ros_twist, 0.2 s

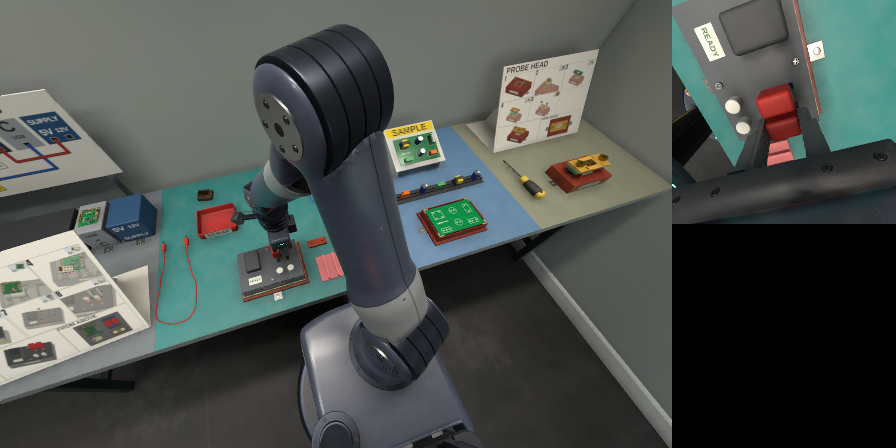R 379 167 93, 0 0 -100, 100 0 0, 34. Base. Head -17 57. Camera 8 133 732, 52 -16 -84, -30 -95 0

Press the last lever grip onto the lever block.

twist: {linear: {x: -0.006, y: 0.000, z: -0.040}, angular: {x: 0.00, y: 0.00, z: 0.00}}
gripper: {position: 0.000}
cmd_vel: {linear: {x: 0.000, y: 0.000}, angular: {z: 0.00}}
head: {pan: 0.00, tilt: 0.00}
